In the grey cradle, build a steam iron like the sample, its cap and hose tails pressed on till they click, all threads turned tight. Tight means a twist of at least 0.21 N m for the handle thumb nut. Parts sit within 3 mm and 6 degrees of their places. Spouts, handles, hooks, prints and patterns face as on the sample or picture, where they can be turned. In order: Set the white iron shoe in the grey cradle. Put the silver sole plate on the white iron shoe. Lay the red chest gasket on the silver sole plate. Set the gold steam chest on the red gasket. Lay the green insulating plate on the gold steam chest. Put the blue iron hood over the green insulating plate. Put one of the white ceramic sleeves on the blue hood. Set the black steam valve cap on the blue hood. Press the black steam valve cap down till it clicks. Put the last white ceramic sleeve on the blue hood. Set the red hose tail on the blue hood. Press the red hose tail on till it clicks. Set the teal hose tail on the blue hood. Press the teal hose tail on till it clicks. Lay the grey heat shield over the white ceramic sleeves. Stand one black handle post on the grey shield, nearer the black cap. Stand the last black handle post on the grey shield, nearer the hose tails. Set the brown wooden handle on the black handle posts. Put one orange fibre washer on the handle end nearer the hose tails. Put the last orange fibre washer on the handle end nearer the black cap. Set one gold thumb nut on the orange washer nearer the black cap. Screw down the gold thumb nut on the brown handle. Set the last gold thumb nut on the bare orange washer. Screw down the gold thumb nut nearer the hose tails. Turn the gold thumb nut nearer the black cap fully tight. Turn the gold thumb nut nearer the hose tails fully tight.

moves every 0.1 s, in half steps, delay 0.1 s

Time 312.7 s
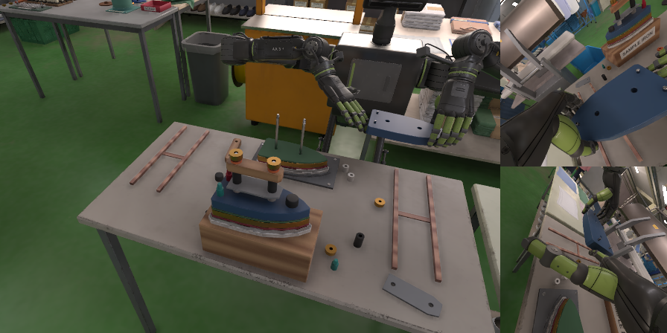C540 R561627453494598481566489426096t623521542i533638602m505649606r483645597l462624584e484598520 L614615422495600501538501592064t516492625i521412625m504416625r487419622l472417609e697598439

R448472519500494500500 L451470527500494500500e449452493
R458478515 L460476523e467450503
R472482512i502501498 L472482516e477464504
R485488506499498503500m499501500 L487490510500498500500e484486500
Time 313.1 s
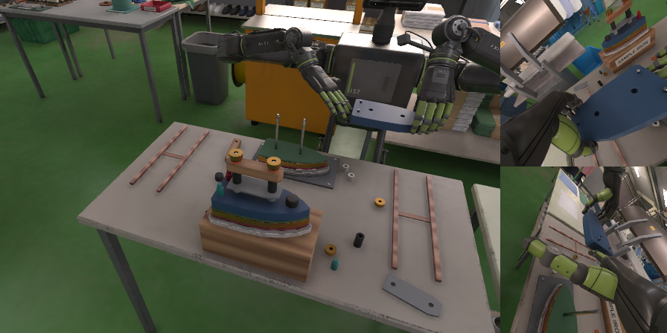C540 R549621457495598480568489428096t623521542i534639602m505649606r483645597l462624584e481600530 L603610427496600501535501594063t515492625i521412625m504416625r487419622l472417609e686588437

R495494503i502502497 L496494505
hold
Rm500502498 L500496500
Ri502502498
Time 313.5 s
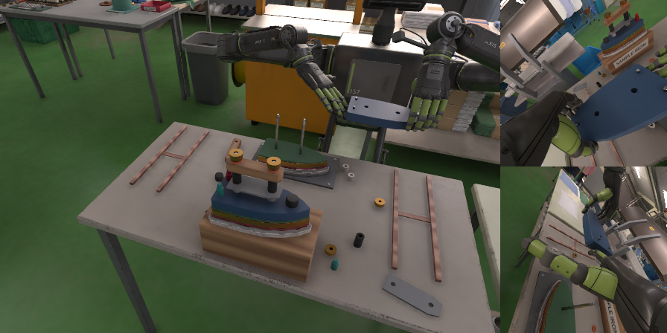C540 R547620458495598480569489428096t623521542i535638602m504650606r483645597l462624584e481600532 L601609429496600501534500594064t515492625i521412625m504416625r487419622l472417609e684587437

Rm500502497
Rm501502497
Ri502501498
Ri502501498m502502497
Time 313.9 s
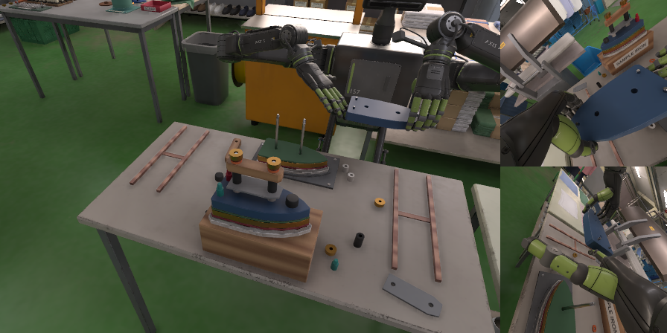C540 R547620458494598480569490428096t623521542i535639601m504651605r483645597l462624584e481600532 L601609428496600501535500594064t515492625i521412625m504416625r487419622l472417609e684587437

Ri502501498
Ri503501498m502501499
Rm502499501 B500494500
Rm502498502 B501482500
Rm500497502 B501469500
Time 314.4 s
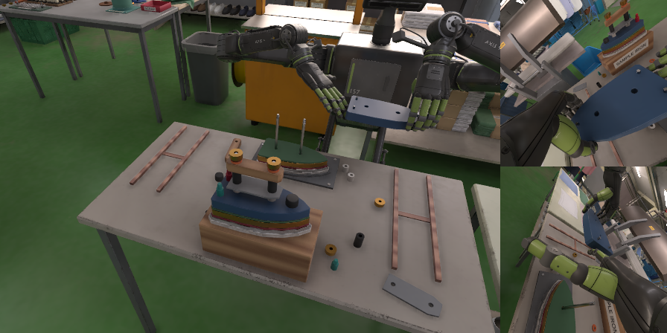C540 R546620458494598480569490428096t623521542i537638601m506650605r483645597l462624584e480600532 L601609429496600501534500594063t514492625i521412625m504416625r487419622l472417609e683587437

Rm499499501 B501458500
Rm498500500 B501450499
B502444499
B502441500
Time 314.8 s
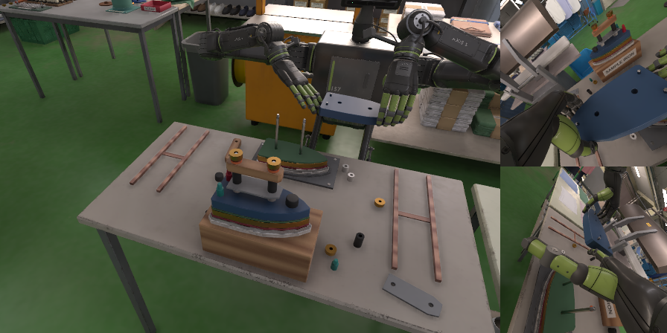C540 R527620464494598480569489428096t623521542i537637601m505649606r483645597l462624584e464601538 L581609435496600501535500594063t514492624i521412625m504416625r487419622l472417609e666586442

B502441500
B501444500
L502498503t506486500 B501449499
B501457499
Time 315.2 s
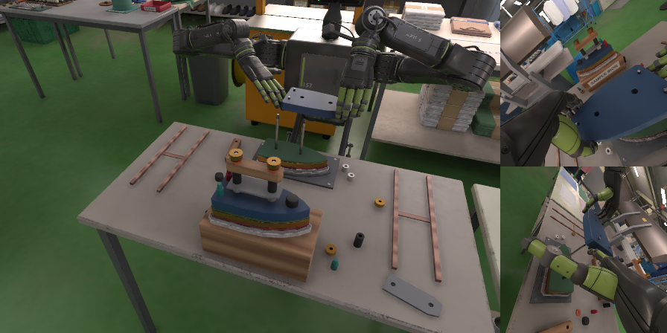C540 R503620472495598480569489428096t623521542i537637601m504649606r483645597l462624584e440601546 L557609443496600501535500594063t514492625i521412625m504416625r487419622l472417609e643587450

B501467500
B501480500
Rm500501499 B501492500
hold
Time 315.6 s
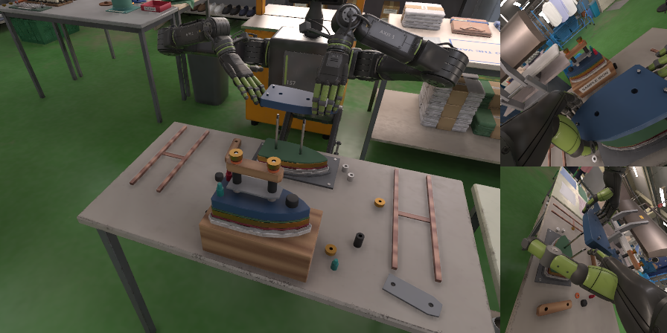C540 R491620476495598480569489428096t623521542i537637602m504649606r483645597l462624584e426600550 L545609447496600501535500594063t515492625i521412625m504416625r487419622l472417609e629587455

Rm500501500
hold
hold
Rm500500499
